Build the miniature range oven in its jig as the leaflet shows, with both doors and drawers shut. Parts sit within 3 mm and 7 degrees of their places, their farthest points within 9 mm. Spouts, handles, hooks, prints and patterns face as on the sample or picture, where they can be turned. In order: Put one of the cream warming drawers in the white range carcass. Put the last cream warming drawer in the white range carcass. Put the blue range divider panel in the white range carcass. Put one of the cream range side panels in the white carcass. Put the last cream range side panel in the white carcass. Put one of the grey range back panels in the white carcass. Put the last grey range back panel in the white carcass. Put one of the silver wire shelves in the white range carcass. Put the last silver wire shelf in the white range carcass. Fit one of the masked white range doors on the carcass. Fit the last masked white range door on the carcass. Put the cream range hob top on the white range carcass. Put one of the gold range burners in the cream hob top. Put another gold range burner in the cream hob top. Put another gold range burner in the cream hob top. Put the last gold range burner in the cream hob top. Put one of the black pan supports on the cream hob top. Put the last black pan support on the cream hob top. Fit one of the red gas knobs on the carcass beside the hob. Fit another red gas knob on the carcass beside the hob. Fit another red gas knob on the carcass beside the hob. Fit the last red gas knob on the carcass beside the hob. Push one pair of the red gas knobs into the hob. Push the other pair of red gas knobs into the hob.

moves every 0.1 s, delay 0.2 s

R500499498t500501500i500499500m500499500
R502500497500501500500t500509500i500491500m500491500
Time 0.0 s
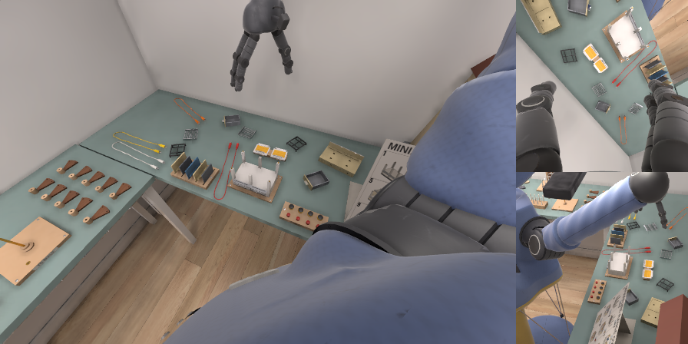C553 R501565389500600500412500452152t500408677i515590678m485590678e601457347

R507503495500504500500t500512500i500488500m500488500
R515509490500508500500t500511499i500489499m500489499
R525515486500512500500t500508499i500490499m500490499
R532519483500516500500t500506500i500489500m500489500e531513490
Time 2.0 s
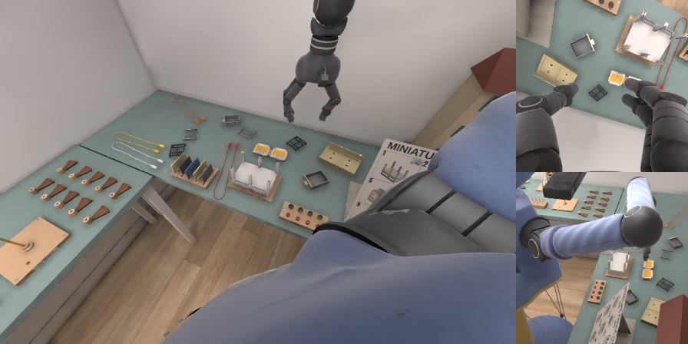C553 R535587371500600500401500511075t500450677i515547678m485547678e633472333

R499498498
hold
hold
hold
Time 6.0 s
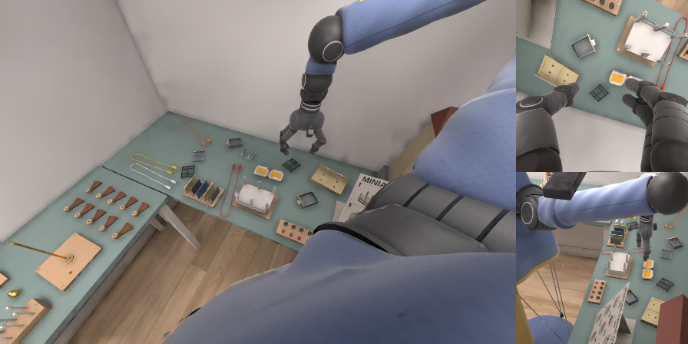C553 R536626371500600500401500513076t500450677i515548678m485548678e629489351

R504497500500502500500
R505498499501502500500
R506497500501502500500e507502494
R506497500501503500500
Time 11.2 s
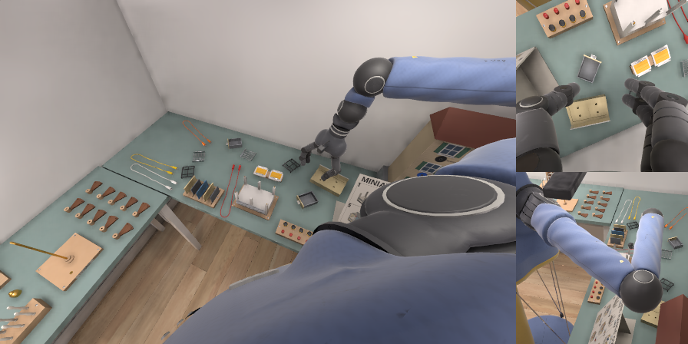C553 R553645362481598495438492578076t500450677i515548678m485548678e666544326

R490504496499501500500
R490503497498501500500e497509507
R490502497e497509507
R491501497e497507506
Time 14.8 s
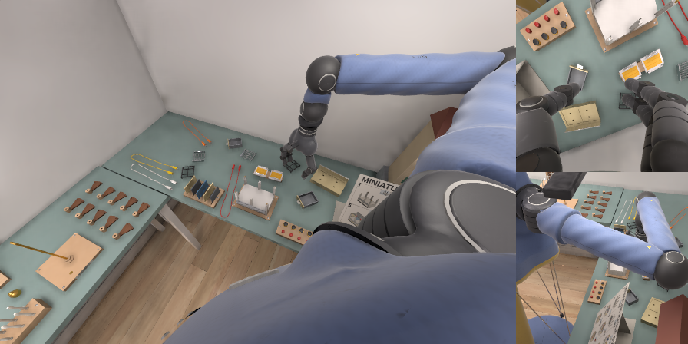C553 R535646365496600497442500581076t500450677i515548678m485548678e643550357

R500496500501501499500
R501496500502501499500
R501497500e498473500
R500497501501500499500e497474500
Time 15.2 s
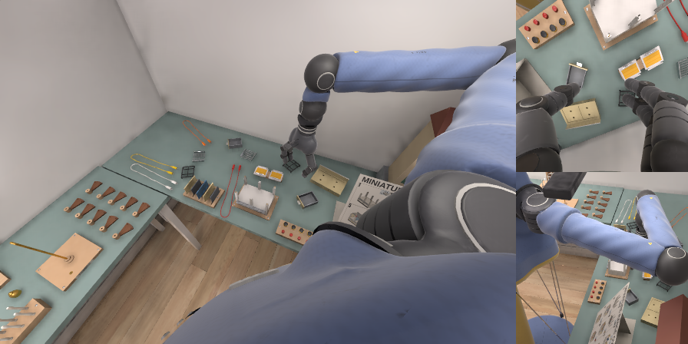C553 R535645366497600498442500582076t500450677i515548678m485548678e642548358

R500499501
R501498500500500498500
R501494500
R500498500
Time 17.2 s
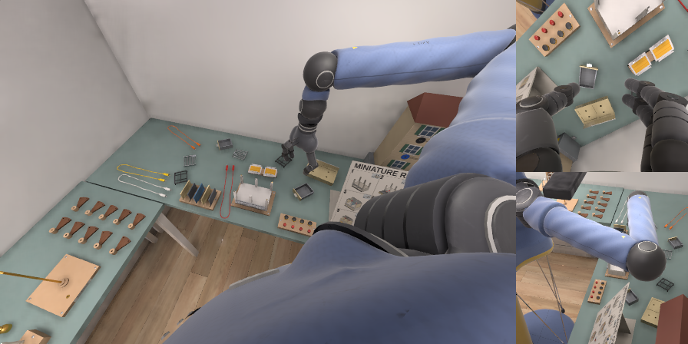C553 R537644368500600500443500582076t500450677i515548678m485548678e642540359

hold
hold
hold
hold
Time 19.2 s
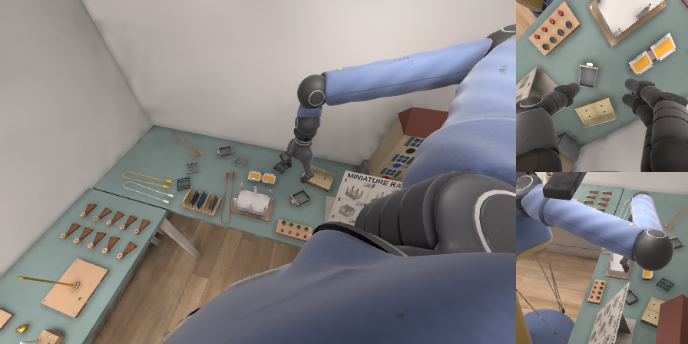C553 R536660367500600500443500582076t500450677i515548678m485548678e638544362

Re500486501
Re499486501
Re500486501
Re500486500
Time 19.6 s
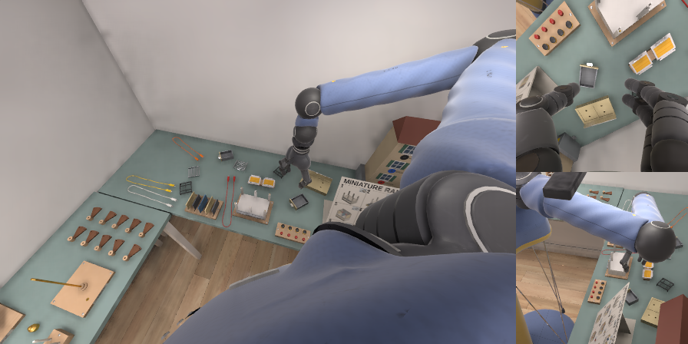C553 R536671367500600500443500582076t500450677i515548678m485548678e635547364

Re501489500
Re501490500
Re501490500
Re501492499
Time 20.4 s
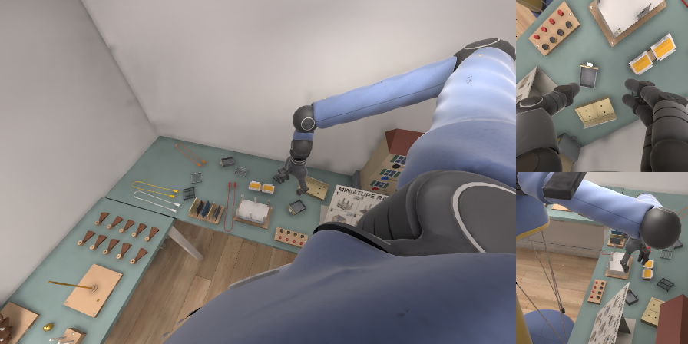C553 R536684367500600500443500582076t500450677i515548678m485548678e633551366

hold
hold
hold
R501502497500501500500
R504508494500502500500
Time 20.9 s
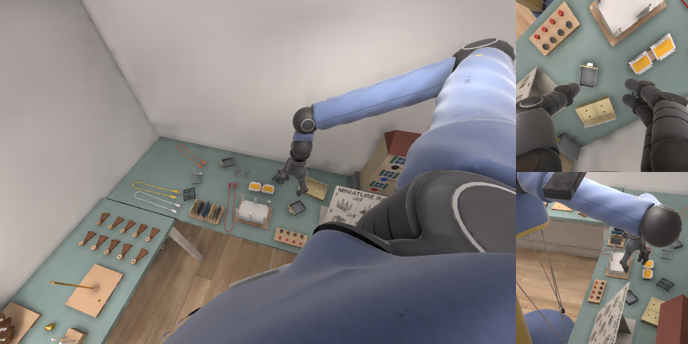C553 R536685367500600500443500582076t500450677i515548678m485548678e633552366

R507520491500503500500
R509530489501504500500
R510538488501505500500e500513499
R510541488500505500500e500514500
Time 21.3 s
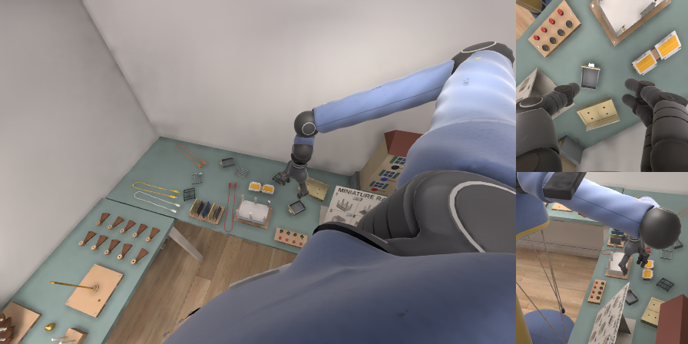C553 R538691365500600500446500584076t500450677i515548678m485548678e633556366

R508537490500504500500
R507532491500503500500
R505526493501502500500
R503520494e505517494
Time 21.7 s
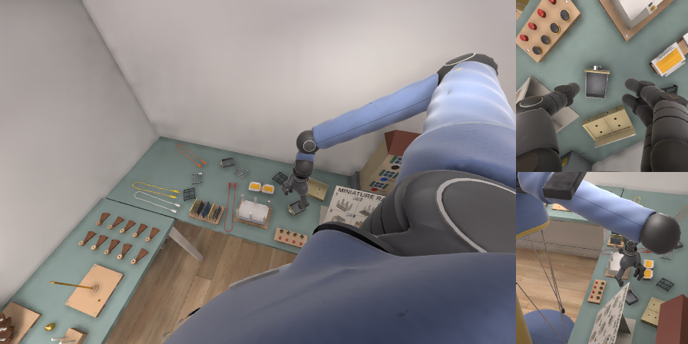C553 R542709361501600500452500588076t500450677i515548678m485548678e631562367

R502514496500501501500
R502511497
R500507499
R499504499e504506496
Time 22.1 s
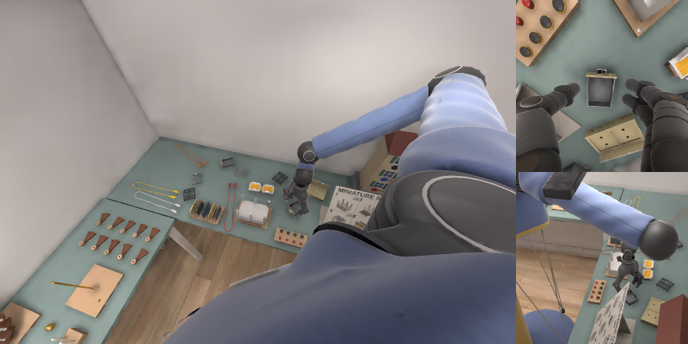C553 R544718359500600500453500588076t500450677i515548678m485548678e631568366

Re507506494
R500499498
hold
hold
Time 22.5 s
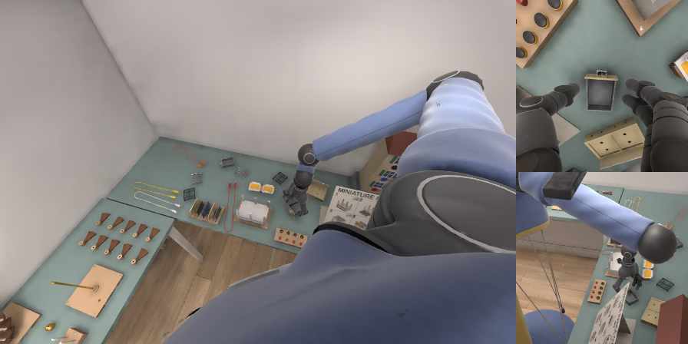C553 R543720359500600500453500589076t500450677i515548678m485548678e632570366

hold
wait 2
R499499500
hold
R499498499
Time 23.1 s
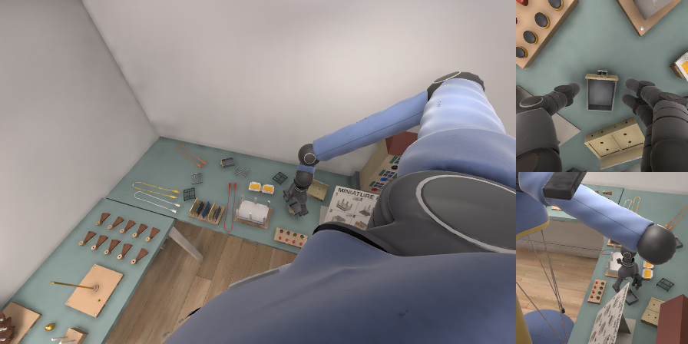C553 R543720359500600500453500588076t500450677i515548678m485548678e632570365

hold
hold
R499503497500501500500
R499508496
R500512497
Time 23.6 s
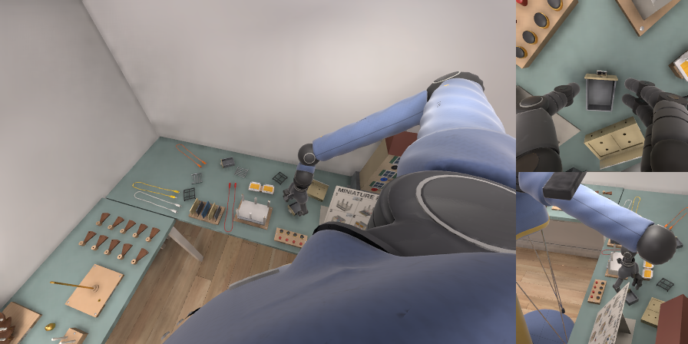C553 R543720359500600500454500589076t500450677i515548678m485548678e632570366

R500513498t500504500i500496500m500496500
R500509499t500505500i500495500m500495500
R500504499t500505500i500495500m500495500
Rt500505500i500495500m500495500
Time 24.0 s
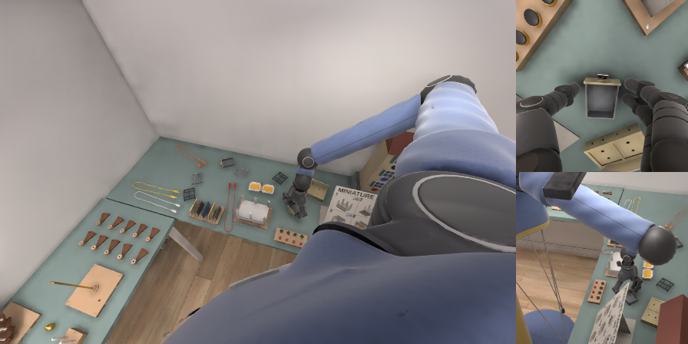C553 R543726359500600500454500589070t500453677i515545678m485545678e630573367

Rt500505500i500495500m500495500
Rt500505500i500495500m500495500
Rt500505500i500495500m500495500
Rt500501500i500499500m500495500
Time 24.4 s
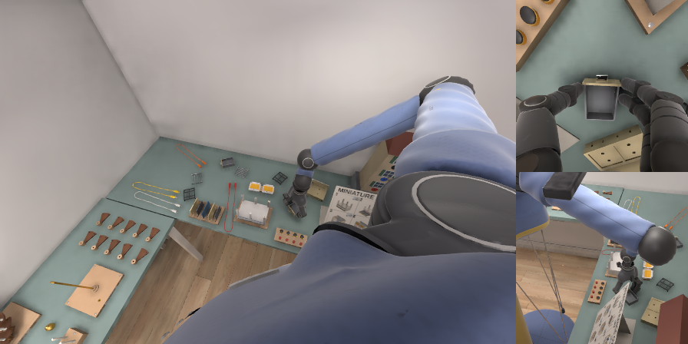C553 R543726359500600500454500589059t500458677i515540678m485540678e630573367

Rm500499500
Rt500506498i500496499m500497499
Rt500511498i500493499m500494499
Rt500514497i500490498m500491498
hold
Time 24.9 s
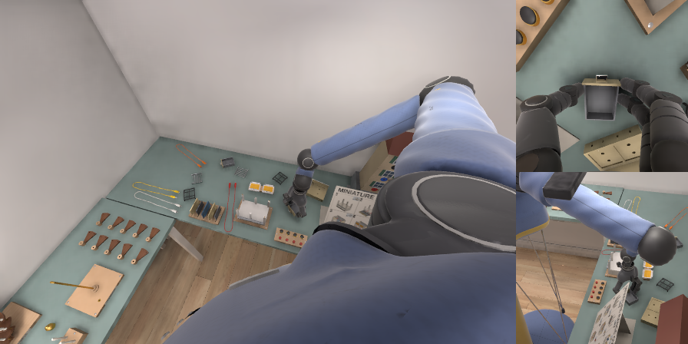C553 R543726359500600500454500589056t500460676i515540678m485538678e630573367

R499496499i500489498m500490498
R499493499
R500492498
R500494498
R500496499
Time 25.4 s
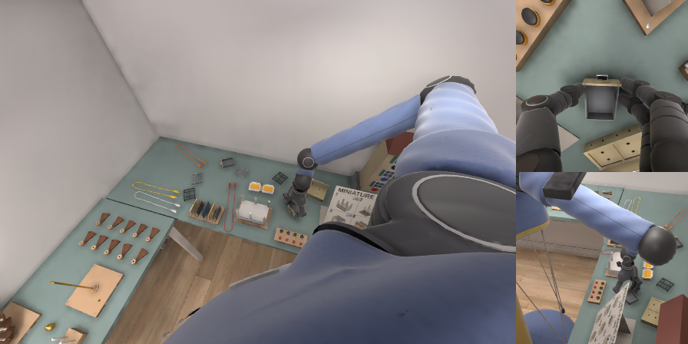C553 R543725359500600500454500589055t500461676i515539678m485538678e630572366

hold
hold
hold
hold
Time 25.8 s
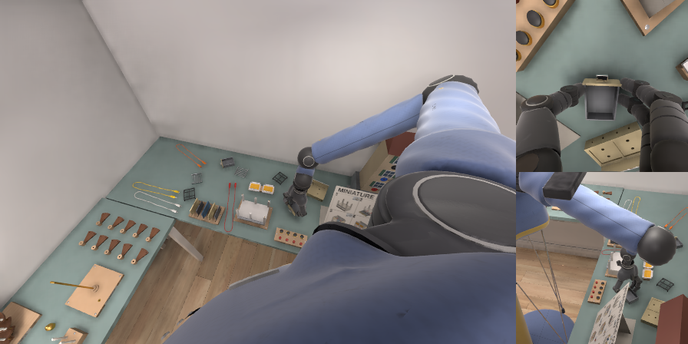C553 R543724359500600500454500589055t500461676i515539678m485538678e631572366

R498492497
R496485494500499500500
R493474488500498500500
R489465482500497500500
R483463474500495500500
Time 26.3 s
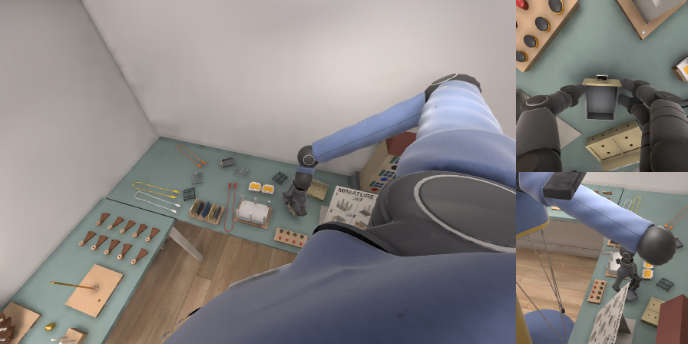C553 R542718356499600500453500588055t500461676i515539678m485538678e632570365

R478468467500494499500e486495513
R473475462500493499500
R470481459500491499500
R468488458500490500500
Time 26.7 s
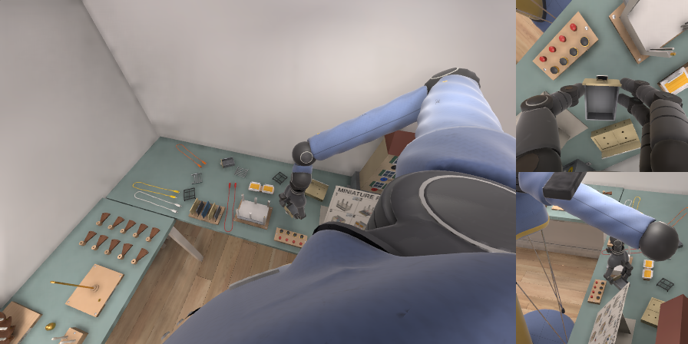C553 R534705346499600500447499585055t500461676i515539678m485538678e629568368

R467493458500490500500e449515528
R468497460499489499500e442517528
R467500462499488499500e443527521
R465505466500487500500e443530516
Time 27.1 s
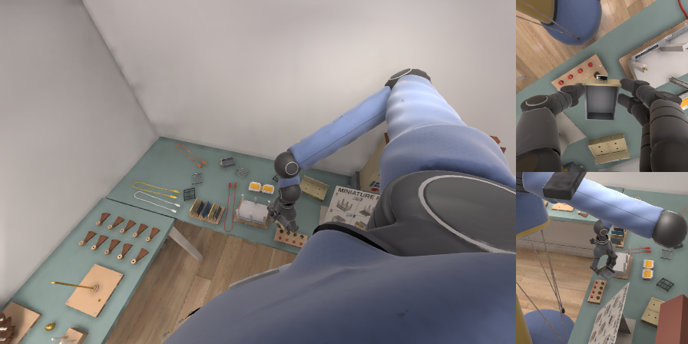C553 R519701326500600500433499574055t500461676i515539678m485538678e602576384

R464508468500486500500e437527514
R463513475500485500500e439523510
R462519482500483500500e448523505
R465523493500483500500e465520500
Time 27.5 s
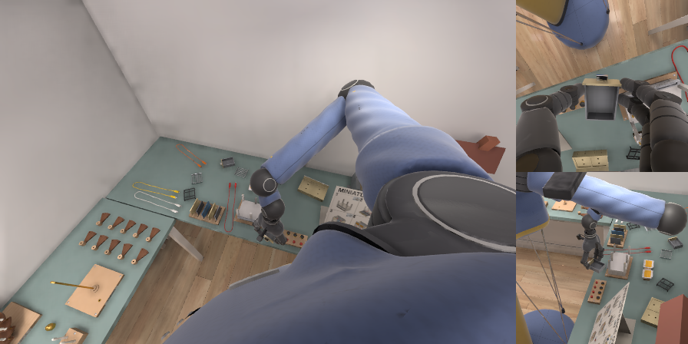C553 R504706313500600500419500558055t500461676i515539678m485538678e572589391

R471524503500485500500e484515498
R479523509500487501500e499509497
R487520512500491501500e512510495
R492516512500494501500e518511493
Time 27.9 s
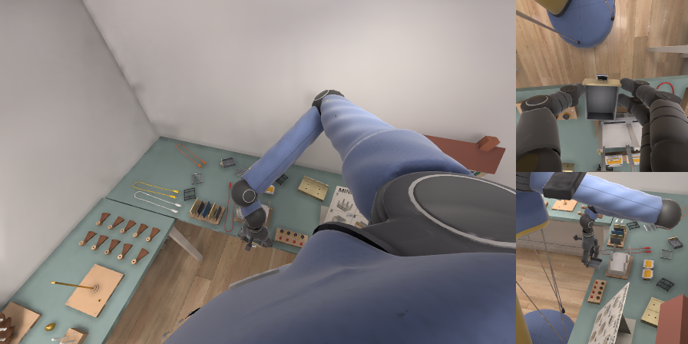C553 R492716314500600500407500538055t500461676i515539678m485538678e560596390

R495512509500496501500e516508494
R497508506e512504496
R498505503501499500500
R499502501
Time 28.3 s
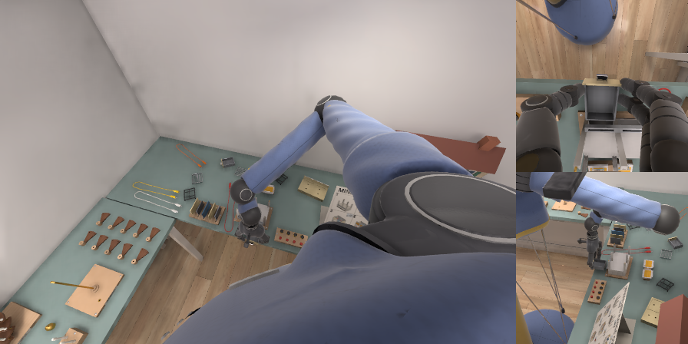C553 R489722318499600500405500532055t500461676i515539678m485538678e562599389

hold
hold
hold
hold
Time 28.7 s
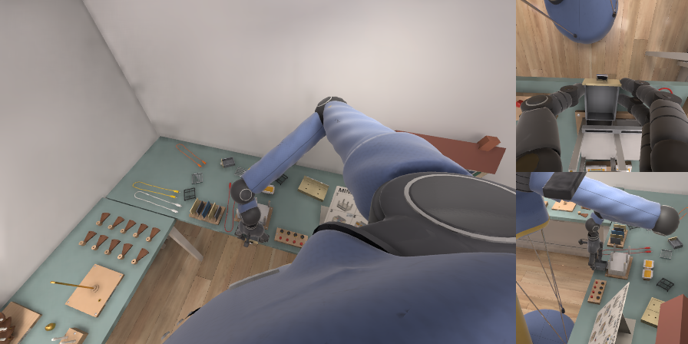C553 R489723319500600500405499531055t500461676i515539678m485538678e563600388

R501499502
R503499506500499501500
R503499507
R504499507500500500500
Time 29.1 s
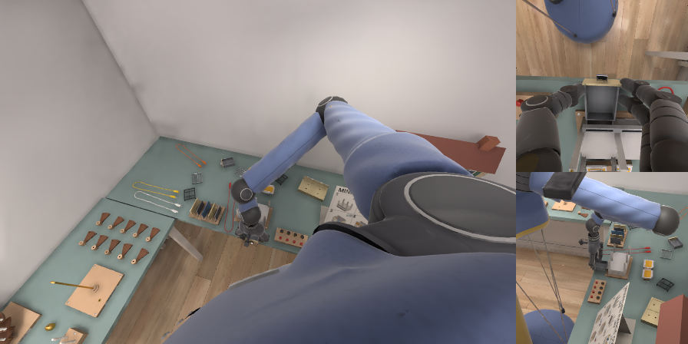C553 R489723321499600500405499530055t500461676i515539678m485538678e566600388

R502499506
R501499505
R501499506
R502499507
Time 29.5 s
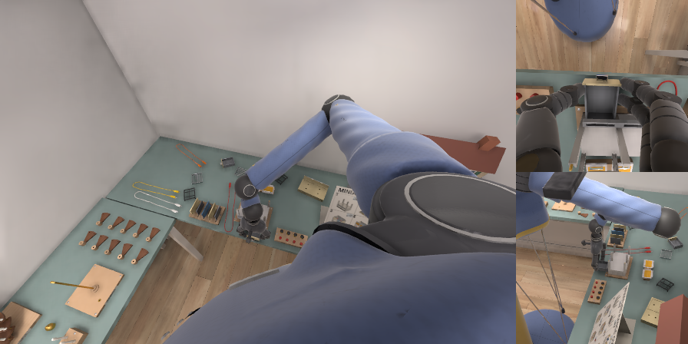C553 R490723324499600500405499530055t500461676i515539678m485538678e569598388

R503499508
R503498508
R502498506
R501499504
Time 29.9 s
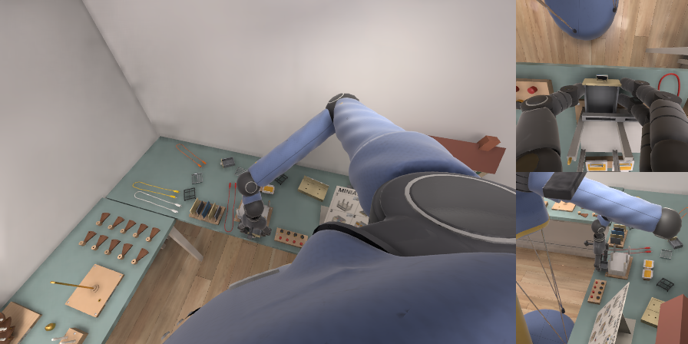C553 R492723328499600500405499530055t500461676i515539678m485538678e573597388

R500499502
R500499501
hold
hold
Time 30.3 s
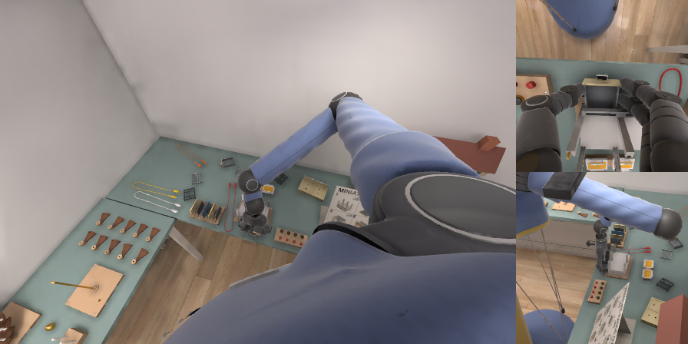C553 R492723329499600500405499530055t500461676i515539678m485538678e574596388

hold
R499499498t500506499i500495499m500495499
R499499497t500500499i500499500m500499500
Rt500498500i500502500m500502500
Rt500498500i500503500m500503500
Rt500497500i500504500m500504500
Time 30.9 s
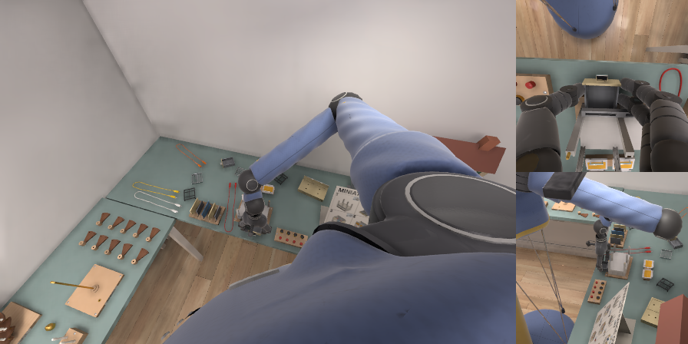C553 R492724329499600500405499530057t500460676i515540678m485538678e574596388

Rt500495500i500505500m500506500
Ri500503500
R499499498i500502500
R498500494501500500500
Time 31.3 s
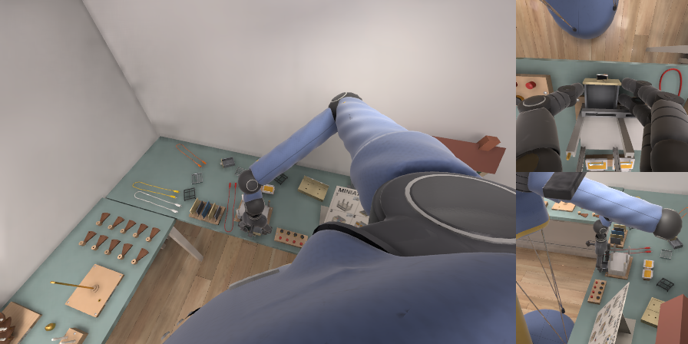C553 R492724329499600500405499530065t500456676i515544678m485542678e574596388

R497501488503499499500
R494502479505499498500e467511502
R491503472506499497500e453516502
R492503476505499498500e458515498
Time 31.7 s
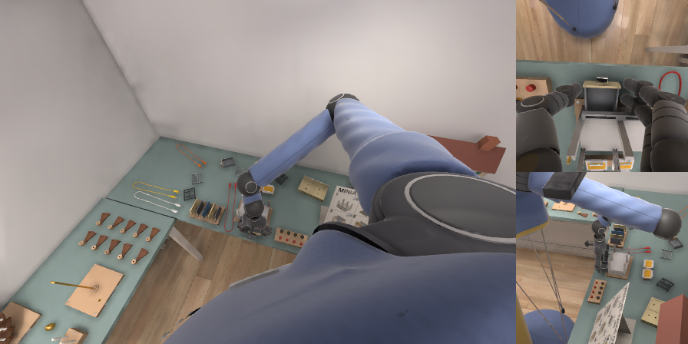C553 R491724327499600502405499530069t500453676i515545678m485545678e571598388

R495502483504499498500
R498500492
hold
hold
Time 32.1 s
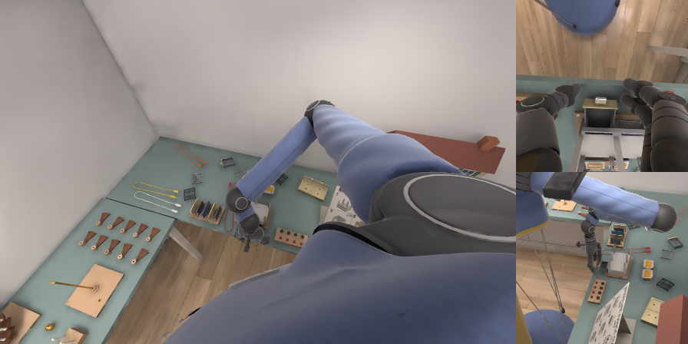C553 R489726317502600509404500528069t500453676i515545678m485545678e552604388

hold
R504499496502500500500
R509498492503500499500
R517498487505500498500e475496502
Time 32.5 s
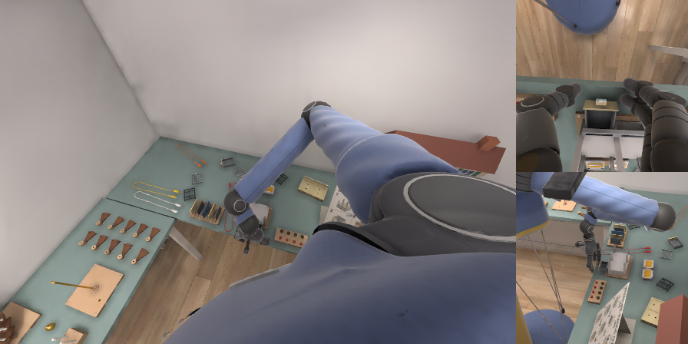C553 R489726317503599510404500529069t500453676i515545678m485545678e551605388

R522498486507500498500e463495502
R520498496506500498500e482496502
R516498508504500499500
R512498517502500499500
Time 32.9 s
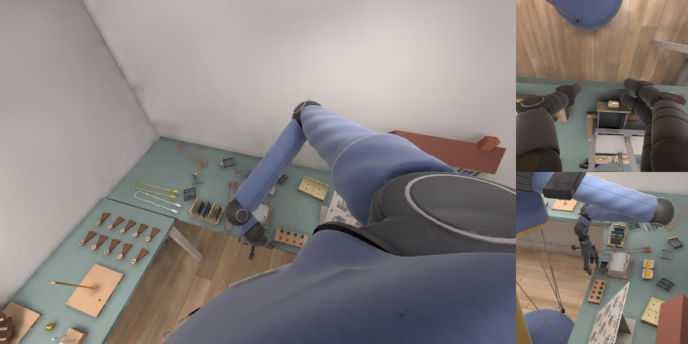C553 R497726313504598517404499528069t500453676i515545678m485545678e541604388

R508499520
R505499518
R503499514
R502499510
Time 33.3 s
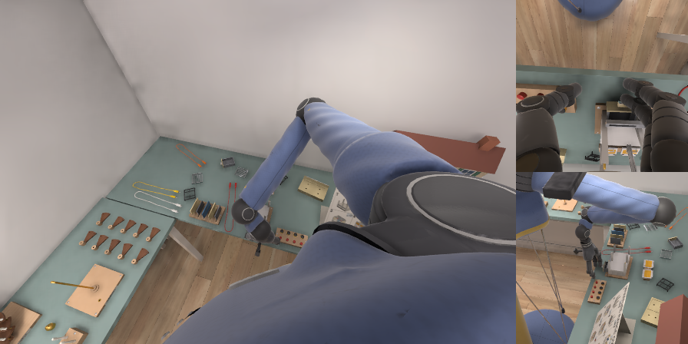C553 R502726320506598520404500528069t500453676i515545678m485545678e548601390

R502499507
R501498504
R501498503
hold
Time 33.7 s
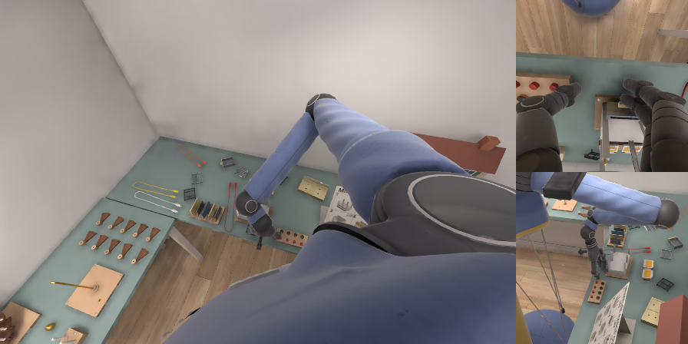C553 R503726326506598520404500528069t500453676i515545678m485545678e556598390

R500499500
hold
R500499499
hold
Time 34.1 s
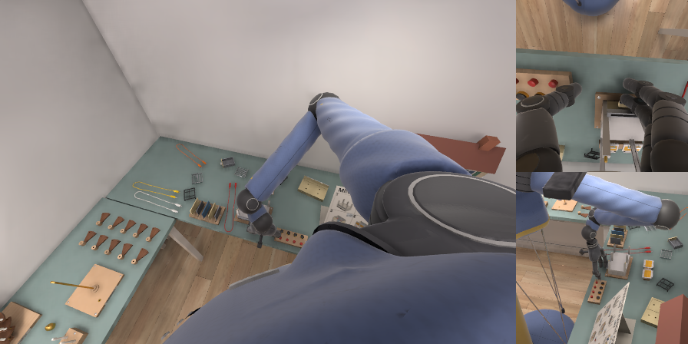C553 R503725327506598520404500528070t500453676i515545678m485545678e557597390

Rm500501500
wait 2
R498497493
R496493488t500497500i500503500m500503500
R493482488500501500500e482492504
R491471490500502500500t500497500e470476510
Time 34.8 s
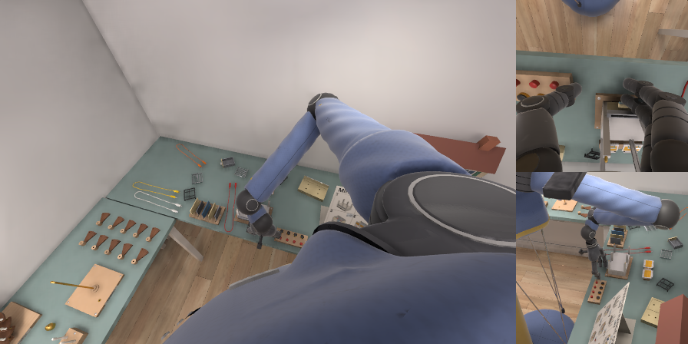C553 R503724324505598520404500528071t500453676i515546678m485546678e554598390

R489463495500503500500e465462513
R486459500499504500500i500501500e475459511
R483459509499506501500e493458510
R479461520499508502500
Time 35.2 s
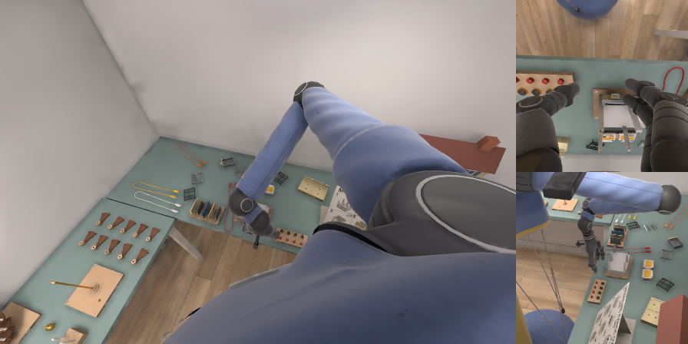C553 R498710323505598519405499532076t500450676i515548678m485548678e540585395

R476467531498510502500
R474474539498511502500
R474482544498511502500
R474487545498512502500e528478501
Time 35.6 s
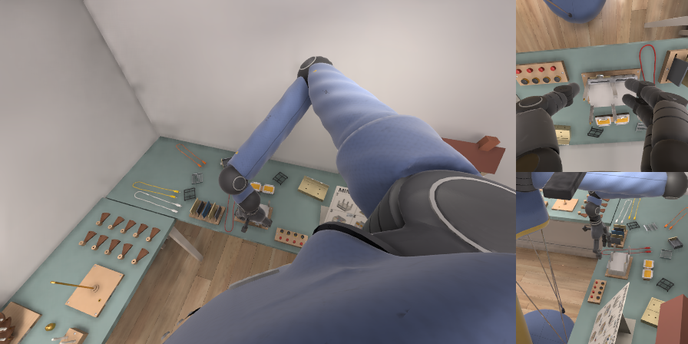C553 R489696336505599516411497546076t500450676i515548678m485548678e547568398

R474491547499512502500e523483501
R475495548499511503500e521489499
R476498548499511503500e518494499
R477500548499511503500e513497499
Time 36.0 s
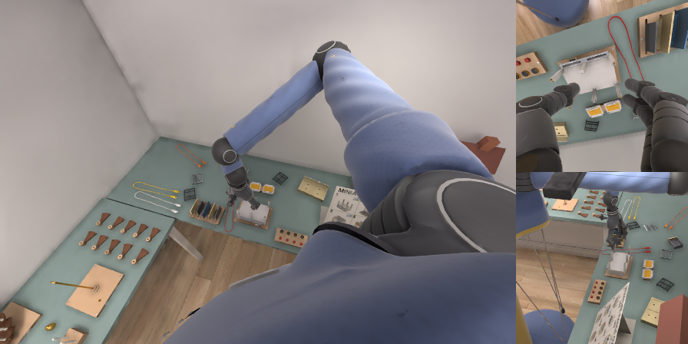C553 R478692357504599512420496561076t500450676i515548678m485548678e555561398

R478501548499511502500e508498500
R478504548498511502500e503503499
R477505548499511502500e499504500
R478507549499511502500e497513499
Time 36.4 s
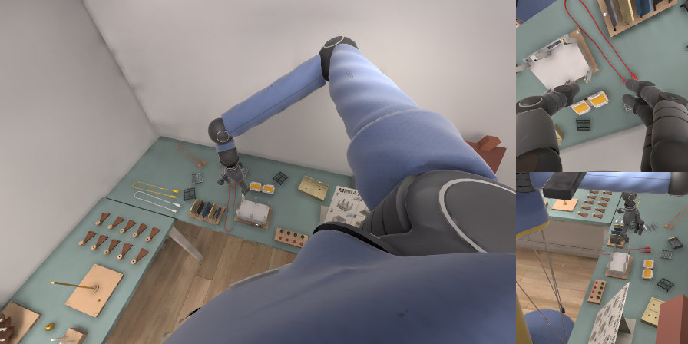C553 R469693375504600509431496572076t500450676i515548678m485548678e557559398

R479508548499511502500
R480509547499510502500
R479511547500510502500
R479513547500510502500e479511500
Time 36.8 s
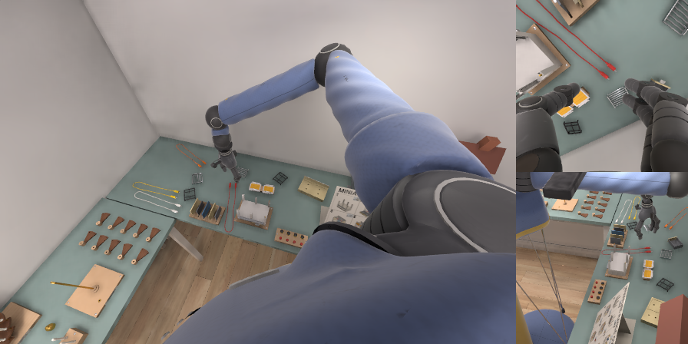C553 R460697397503600505444498582076t500450676i515548678m485548678e555563397

R479514547500510502500e477512499
R480514546499510501500e473514498
R481516544499510501500e470516497
R483519539500509501500e469519496
